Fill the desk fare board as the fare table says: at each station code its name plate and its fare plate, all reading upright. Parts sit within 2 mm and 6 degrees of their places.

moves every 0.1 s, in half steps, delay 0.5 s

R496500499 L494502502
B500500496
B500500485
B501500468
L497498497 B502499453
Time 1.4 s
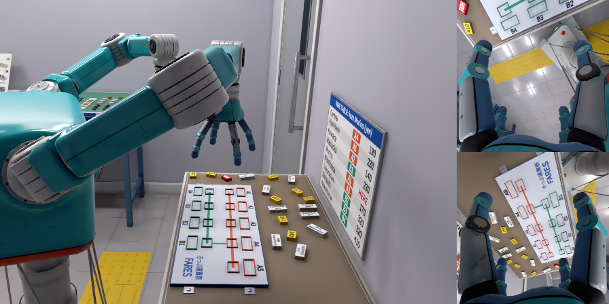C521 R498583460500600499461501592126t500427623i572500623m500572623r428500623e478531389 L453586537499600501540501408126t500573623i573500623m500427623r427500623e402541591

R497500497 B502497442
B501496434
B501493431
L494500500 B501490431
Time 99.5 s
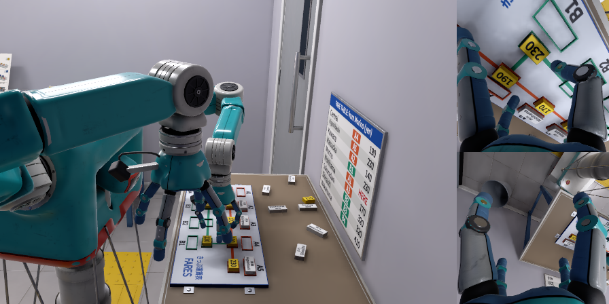C521 R482583376500600500533500594126t500427623i572500623m500572623r428500623e421538331 L500644483500600500400500496070t500542623i591500613m500459623r404500608e496571555

L578498577502494499500
L576500577500494500500
L572504572500496500500
L560506561500496500500
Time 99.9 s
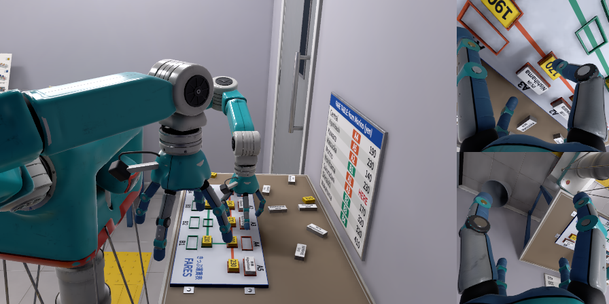C521 R482583376500600500533500594126t500427623i572500623m500572623r428500623e421538331 L518645500500600499400500491072t500543623i591500613m500458623r404500608e492570567

L545506547500496500500
L528504529501498498500
L510502514
L501500504
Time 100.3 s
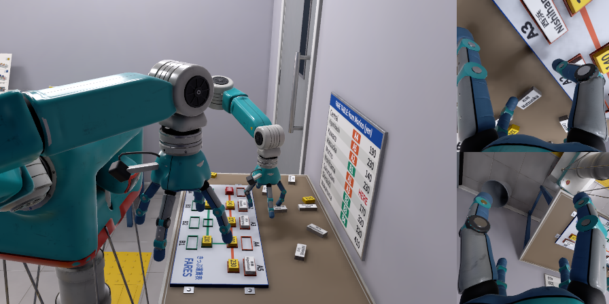C521 R482583376500600500533500594126t500427623i572500623m500572623r428500623e421538331 L535645516500600499401499487072t500543623i591500613m500458623r404500608e489571573

hold
hold
hold
L496510499
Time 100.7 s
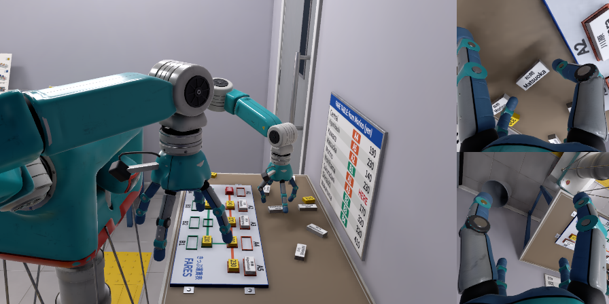C521 R482583376500600500533500594126t500427623i572500623m500572623r428500623e421538331 L543647523500600500401500486072t500543623i591500613m500458623r404500608e489573574

L495522497500498500500
L496526499
L496522501
L496518501
L496512499t500496500i506500495m500504500
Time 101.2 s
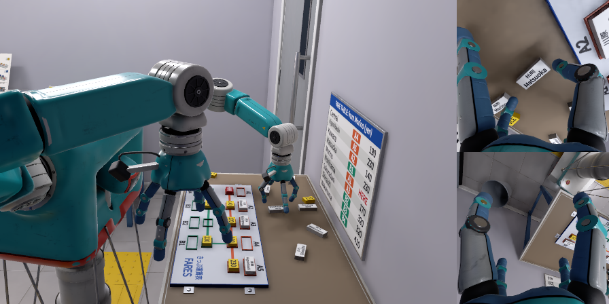C521 R482583376500600500533500594126t500427623i572500623m500572623r428500623e421538331 L543648523500600500401500486072t500543623i591500613m500458623r404500608e489573574

L496504499t500488500m500512500
Lt500488500m500512500
L496498501t500498499m500503499
Lt500498499i499500500m500503499r503500502
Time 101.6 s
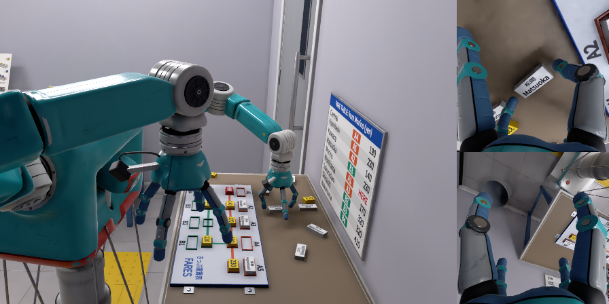C521 R482583376500600500533500594126t500427623i572500623m500572623r428500623e421538331 L543653523500600500401500485072t500543623i591500613m500458623r404500608e489576573

Lt500496499i498500502m500505499r503500503
L496496501i497500502
L496490499i496500503r503500502
L496480499r503500502
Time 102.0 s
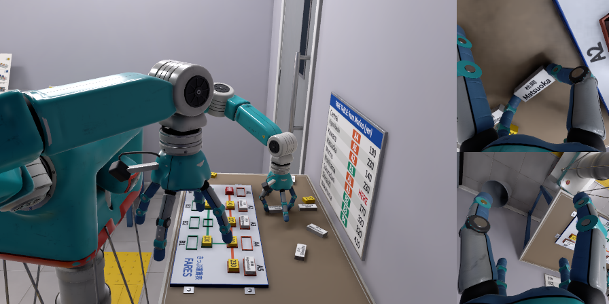C521 R482583376500600500533500594126t500427623i572500623m500572623r428500623e421538331 L543654523500600500401500485057t500535623i595500609m500465623r405500609e490577573

L493466498500498500500i498500502r502500502
L488458493500494500500r502500501
L471460481500484500500
Re528496508 L452468466500472500500e509486481
L432482447500458500500i501500499
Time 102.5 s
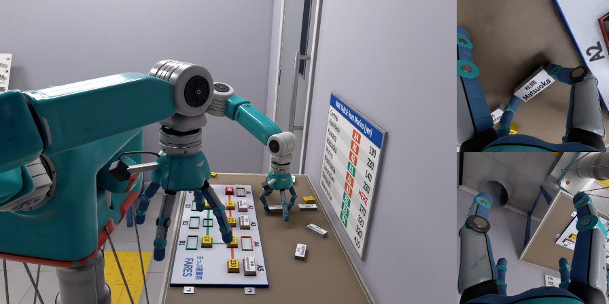C521 R482583376500600500533500594126t500427623i572500623m500572623r428500623e421538331 L543652523500600500401500485055t500533623i591500612m500465623r409500612e489576573

L415492434500448500500
L405498426500442500500
L402498423500438500500t500497499i499500500
L399498422498438501500
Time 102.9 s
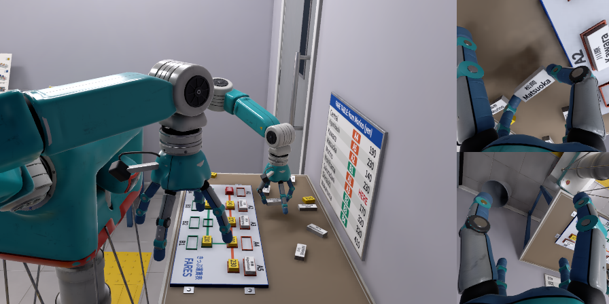C521 R482583376499600500533500594126t500427623i572500623m500572623r428500623e421538331 L537645519500600500404500473055t500533623i591500613m500465623r411500614e489571574

L400500424498438501500
L402498423500436500500
L402500423500436500500e527508425
L404502423498438501500
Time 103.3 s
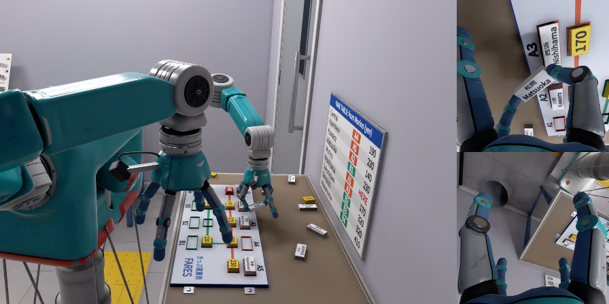C521 R482583376500600500533500594126t500427623i572500623m500572623r428500623e421538331 L518644504500600500423500437055t500533623i591500613m500465623r411500613e490569570

L407504428499440502500
L419506441501448502500
L438508454500460500500
L460506470500476500500
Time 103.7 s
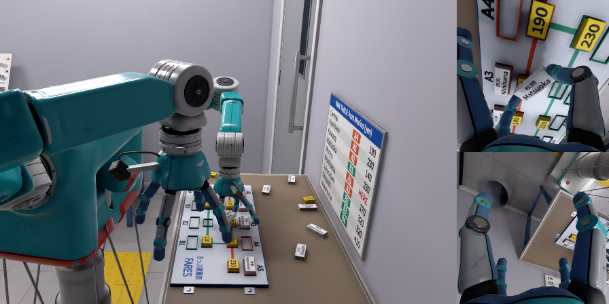C521 R482583376500600500533500594126t500427623i572500623m500572623r428500623e421538331 L497644487501600500459500409055t500533623i590500613m500465623r411500613e495569557

L479502487500488500500
L493500496
hold
hold
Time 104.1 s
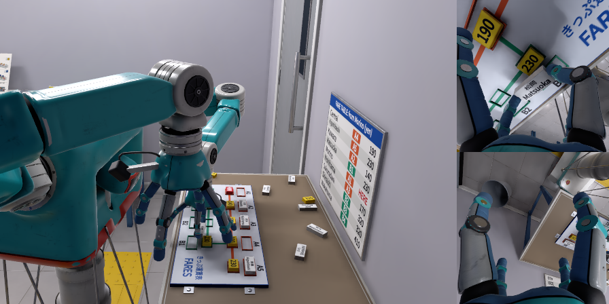C521 R482583376500600500533500594126t500427623i572500623m500572623r428500623e421539331 L481646474500600500495500400055t500533623i590500613m500465623r411500613e498572541

hold
L496508499500498500500
L498516499500496500500
L498518501
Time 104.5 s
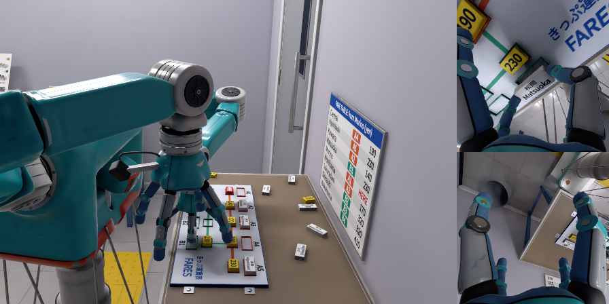C521 R482583376500600500533500594126t500427623i572500623m500572623r428500623e421539331 L478646472500600500500500400055t500533623i590500613m500465623r411500613e499572538

L496514501
L496510501
L496506499
L496504499
Lt500498500m500504499
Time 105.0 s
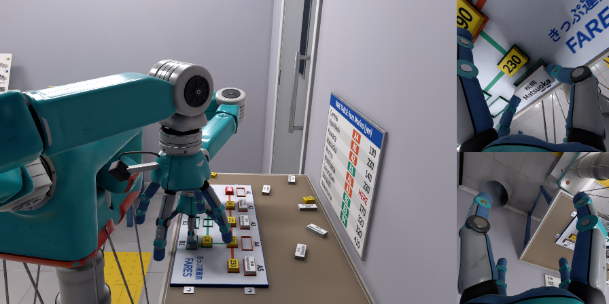C521 R482583376500600500533500594126t500427623i572500623m500572623r428500623e421539331 L479649472500600500502500400055t500533623i590500613m500465623r411500613e499574538

L498500501t500499500m500501500
Lt500501500m500499500
Lt500502500m500498500
Lt500503500m500496500
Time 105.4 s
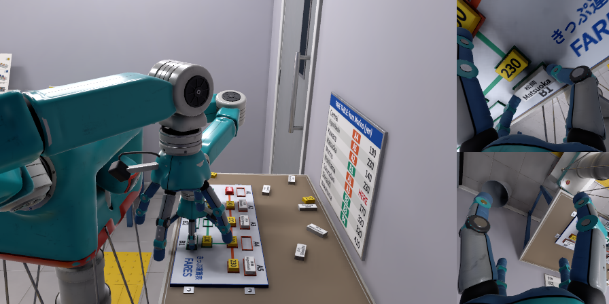C521 R482583376500600500533500594126t500427623i572500623m500572623r428500623e421539331 L478651472500600500502500400055t500533623i590500613m500465623r411500613e499576538

Lt500504500m500495500
Lt500504500i503500498m500497500r497500498
Lt500503500i504500497m500498500r496500497
Li504500497r495500496
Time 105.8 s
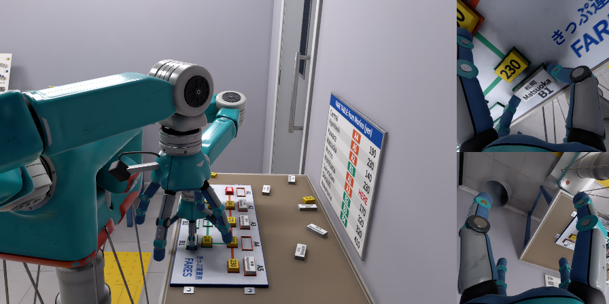C521 R482583376500600500533500594126t500427623i572500623m500572623r428500623e421539331 L479651472500600500502500400058t500535623i590500613m500464623r411500613e499576538

L496494499i504500497r497500498
L496488501
L499478502500502500500r498500499
L504470505500506500500t500504500m500496500
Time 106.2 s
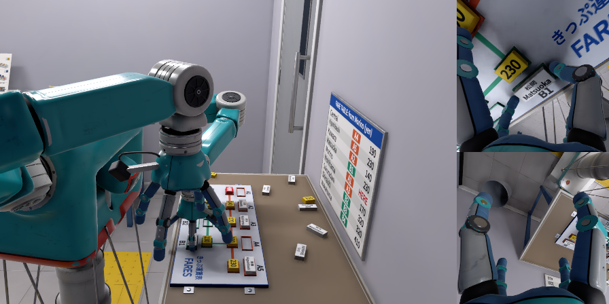C521 R482583376500600500533500594126t500427623i572500623m500572623r428500623e421539331 L479651472500600500502500400066t500539623i592500612m500460623r409500612e499576538

L522472516499512498500t500513500m500488500r499500499
L540478530500522500500t500520500m500480500
L561486544500534500500
L579494554500544500500r498500498
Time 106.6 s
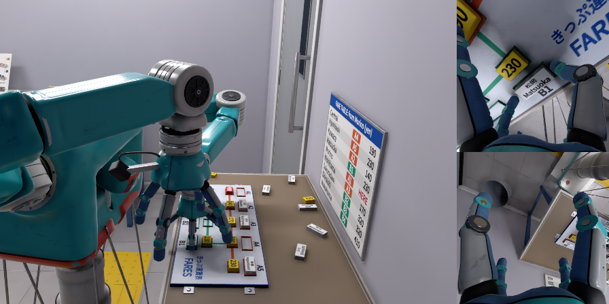C521 R482583376500600500533500594126t500427623i572500623m500572623r428500623e421539331 L479649472500600500501500400066t500540623i596500609m500460623r405500609e499574538

L589498559502548499500
L592498562502550499500
L592498564500550500500
L592498564499550498500r497500497
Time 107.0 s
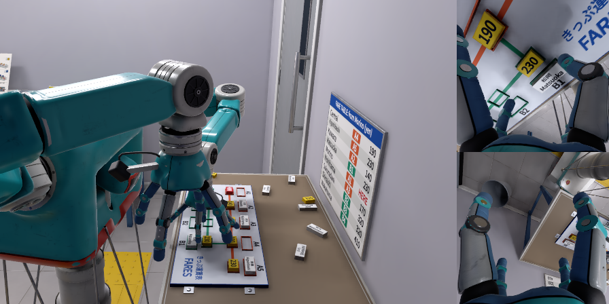C521 R482583376500600500533500594126t500427623i572500623m500572623r428500623e421539331 L488645478500600500485500401101t500558624i596500609m500444624r406500611e498571547

L592498562499552498500e492508523
L590498563500552500500e497510509
L592496562502552499500
L590498563501552498500
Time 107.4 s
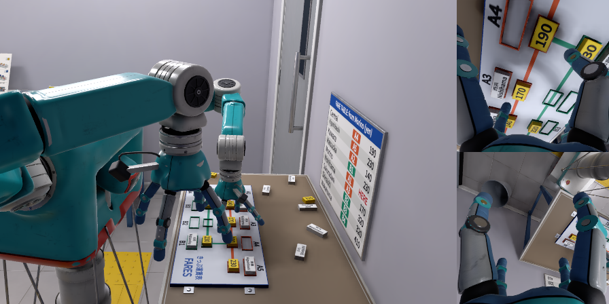C521 R482583376500600500533500594126t500427623i572500623m500572623r428500623e421539331 L508645491500600500451500413107t500560623i596500609m500440623r406500610e494570561

L590498563499552498500
L590498563500552500500
L587500561502550499500
L582504559502548499500
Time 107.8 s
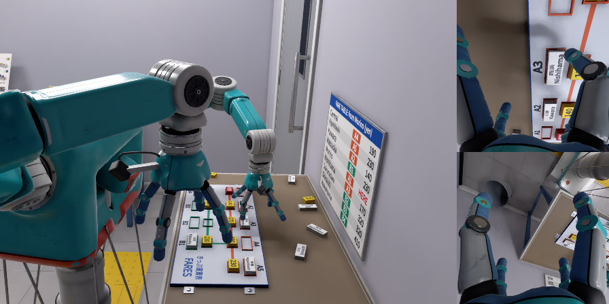C521 R482583376500600500533500594126t500427623i572500623m500572623r428500623e421538331 L529644504500600500422500437107t500560623i596500609m500440623r406500610e492570567

L568506551499542498500
L549506537499532498500
L528504523500520500500
L509500510502510499500
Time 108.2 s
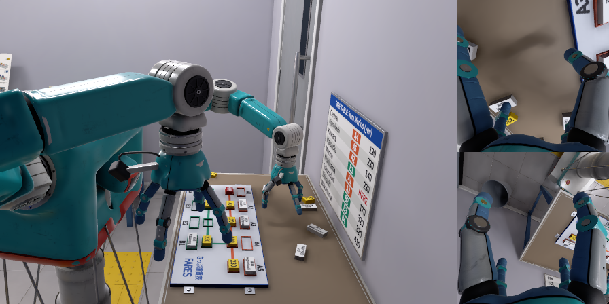C521 R482583376500600500533500594126t500427623i572500623m500572623r428500623e421538331 L550645518499600500405499470107t500560623i596500609m500440623r406500610e493573566

L497498505501504498500
L494498502
hold
hold
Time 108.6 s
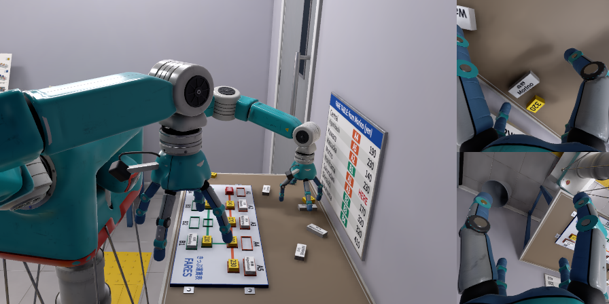C521 R482583376500600500533500594126t500427623i572500623m500572623r428500623e421538331 L563647526499600499400499493107t500560623i596500609m500440623r406500610e495577559

hold
hold
hold
hold
